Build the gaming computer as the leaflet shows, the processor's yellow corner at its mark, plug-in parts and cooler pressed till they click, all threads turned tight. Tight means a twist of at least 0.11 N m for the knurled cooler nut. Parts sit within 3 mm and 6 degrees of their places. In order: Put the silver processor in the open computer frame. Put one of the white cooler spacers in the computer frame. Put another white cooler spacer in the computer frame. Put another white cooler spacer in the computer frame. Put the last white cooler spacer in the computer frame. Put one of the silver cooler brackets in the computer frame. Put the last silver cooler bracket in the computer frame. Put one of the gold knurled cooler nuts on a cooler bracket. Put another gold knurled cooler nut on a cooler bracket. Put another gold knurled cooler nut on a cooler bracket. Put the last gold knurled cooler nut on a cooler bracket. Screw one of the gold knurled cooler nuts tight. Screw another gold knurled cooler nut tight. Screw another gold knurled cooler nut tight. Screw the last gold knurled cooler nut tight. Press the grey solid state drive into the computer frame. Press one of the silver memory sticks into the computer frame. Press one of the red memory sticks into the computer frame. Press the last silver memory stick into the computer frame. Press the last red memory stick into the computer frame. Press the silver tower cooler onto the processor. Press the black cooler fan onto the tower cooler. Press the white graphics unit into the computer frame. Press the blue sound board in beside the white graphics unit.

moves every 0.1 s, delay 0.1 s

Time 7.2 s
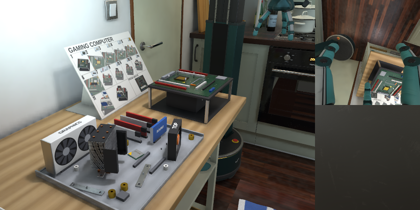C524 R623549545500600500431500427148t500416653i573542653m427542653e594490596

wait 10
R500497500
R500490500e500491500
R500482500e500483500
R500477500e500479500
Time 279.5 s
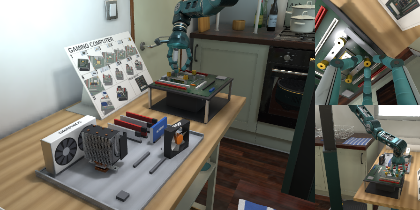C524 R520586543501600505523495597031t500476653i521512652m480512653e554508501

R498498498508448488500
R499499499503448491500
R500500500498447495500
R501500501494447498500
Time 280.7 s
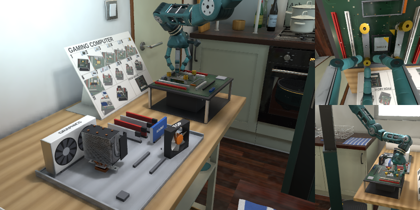C524 R520586543500600500413500450031t500476653i521512652m480512653e546517485

R501500499500445500500
R500501499501445500500
R500500500501449500500
R501500500501468500500
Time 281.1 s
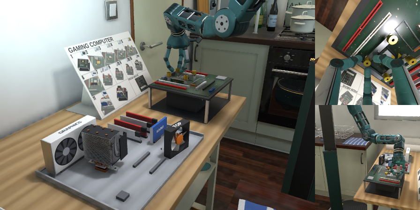C524 R520586542500600500474500403031t500476653i521512652m480512653e555529475

R501500501
R500500500500498501500
hold
hold
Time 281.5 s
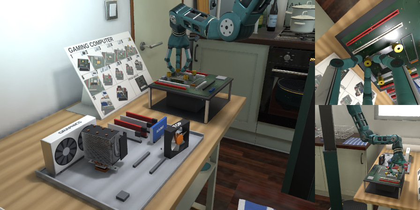C524 R520585543500600500493500400031t500476653i521512652m480512653e559531472

Rt500503500i498499500m503498500
Rt500505500i496498500m505497500
Rt500505500
Rt500505500i496498500m505497500
R500501500500501500500t500505500i496498500m505497500
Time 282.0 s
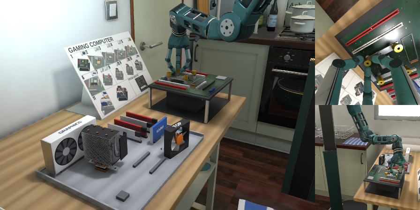C524 R520586542499600500493500400023t500481653i518510652m483510653e559531472

Rt500505500i496498500m505497500
R500500500500502500500t500505500i496498500m505497500
R500500499500507500500t500500499i496498500m501500499
R500500499499523500500t500507496i492495495m510494494
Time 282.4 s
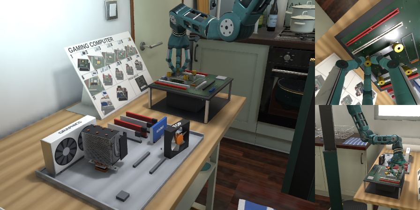C524 R520586543499600500491500400015t500485653i515508653m487508654e559531472

R500501499499541499500t500520488i477487484m525485482
R500500500500552499500t500527484i472484478m530482476
R500499500500555499500t500529482i470483476m532481473
R500499500500556500500t500531480i467481472m535480469
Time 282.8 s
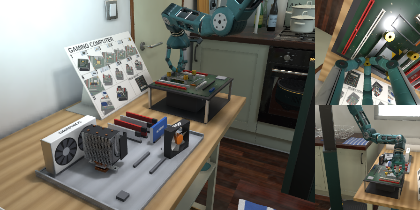C524 R520586542500600500444500417011t500486652i512507651m489506652e553526477

R500499499500557500500t500533477i465479467m537478465
R501498498501557501500
R501498498502557503500
R500498497506556503500m537478465
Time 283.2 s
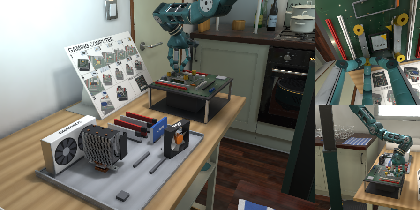C524 R520586543499600502401500484010t500487652i512507651m489506652e544513489

R499497497509556502500
R498497497508556502500
R498497497507556503500
R498497498506556504500
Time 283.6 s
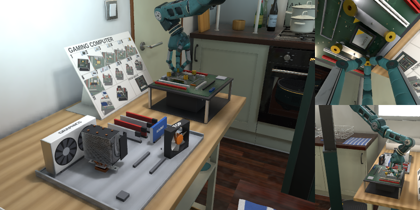C524 R521586543502599513420494560010t500487651i512507651m489506652e542505496

R497497499504556505500
R498498500497555509500
R499498501492554513500t500530479i463478466m537478464
R499498502492554511500
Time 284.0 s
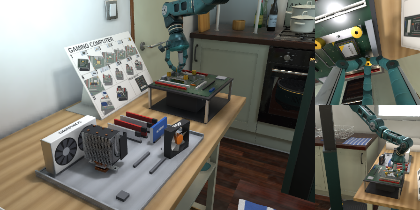C524 R521586542507599512488489599010t500488651i513508651m489506652e548505499

R498499502494555506500
R498499502497557503500
R498499502499557502500
R498499502501557502500
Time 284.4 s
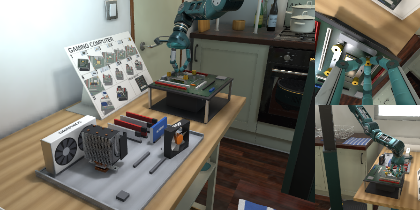C524 R521586542502600500563499577009t500488651i513508652m490506652e558513497

R499499502501555501500
R499498502501548501500
R499498502501539501500t500528481i465479468m534480469
R500499501501535501500t500523486i470482476m529483477
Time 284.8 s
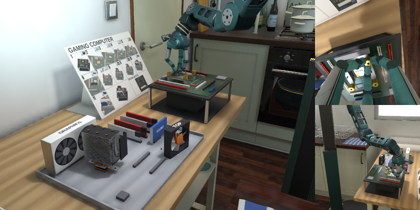C524 R520586542501600499599499512009t500488651i513508652m490506652e564526484

R500499501501534500500t500526483i467480471m532481472
R500499501501534500500t500529480i464478467m535480468
R500499501501534500500t500531479i462477465m536479466
R501499501500534500500i463477465
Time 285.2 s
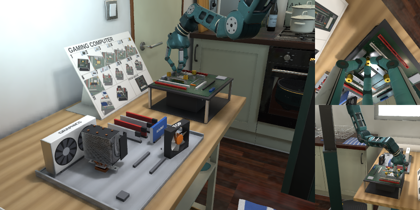C524 R520586542500600499593500463010t500488651i513508652m490506652e566531477

R501498501500532500500i463477465
R501498501501521500500t500530479i463477465
hold
hold
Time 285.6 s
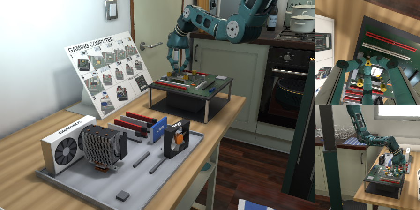C524 R520586542500600500570500429009t500488651i513508652m490506652e565533473

hold
Rt500516491i478487486m521488486
Rt500499500i499500500m501500500
Ri501500500m499500500
Rt500499500i501500500m499500500
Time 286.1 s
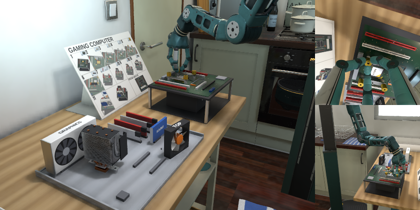C524 R520586542500600500569501428013t500486652i515508653m488507653e565533472

R501500500499499500500t500499499i501501499m500500499
R501501500499495500500t500498499i502501499m500500498
R501501499500483500500t500492500i506504500m493504499
R501500499500470499500t500492500i505503500m491505499
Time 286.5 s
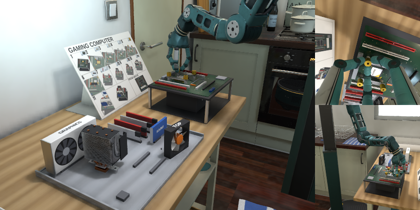C524 R520586543500600500573500432018t500484651i516509652m486508652e565533473

R500500499500462500500t500494501i503502501
R500500500500459500500m497502501
R500500501500458500500m500500501
R500500501499460500500
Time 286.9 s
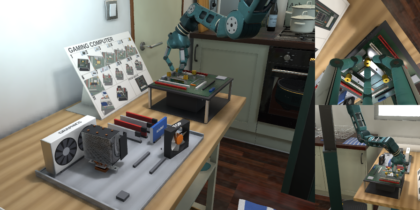C524 R520586542500600500598500480032t500476652i520512653m478513652e566531478

R499500500499474501500
hold
R500500499500499500500
hold
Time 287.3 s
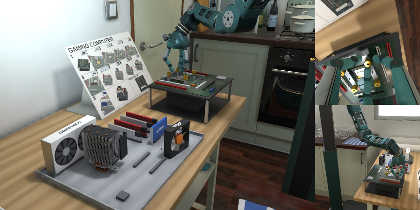C524 R520586543499600500599501511031t500476652i520512653m479512652e565527484

Rt500503500i497498500m502499500
Rt500505500i495497500m504498500
Rt500505500m504497500
Rt500505500i495497500m504497500
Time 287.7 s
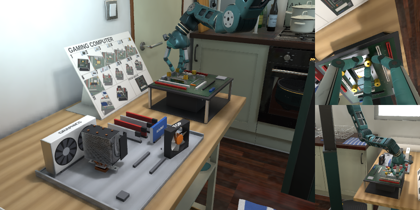C524 R520586542500600500599500510025t500480652i517510653m481511653e564527484

R501500500t500505500i495497500m504497500
R501500500500501500500t500505500i495497500m504497500
Rt500505500i499499499m505497500
R500500499500502500500t500501500i498499499m501499500
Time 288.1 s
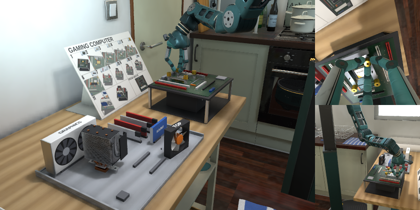C524 R520586543500600500600500510015t500485653i513508654m486508653e565527484

R500500499500505500500t500513493i482490489m516491490
R500500500500513500500t500522486i470483478m527484479
R500500500500521500500t500523485i469482476m529484478
R500499500500527500500t500524485i468481474m529483477
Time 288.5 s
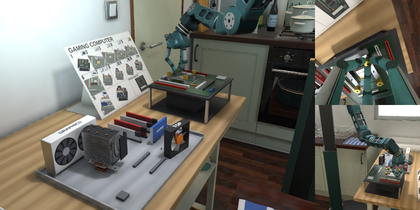C524 R520586542500600500600500497011t500487652i512507652m488507652e565528482

R501499499500531500500t500526482i465480470m533481472
R500499499500532500500t500528480i463479466m536480468
R500499498500532500500t500529479i463479465m538478464
R500499497500532500500m538478465
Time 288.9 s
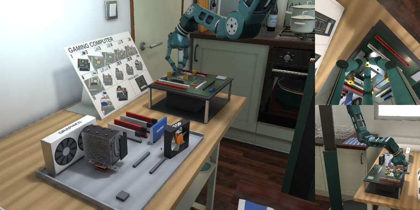C524 R520586543500600500589500455010t500488651i510506652m487508652e566531477

R499498497500530500500
R499498497500519500500
R499499497501508500500
hold
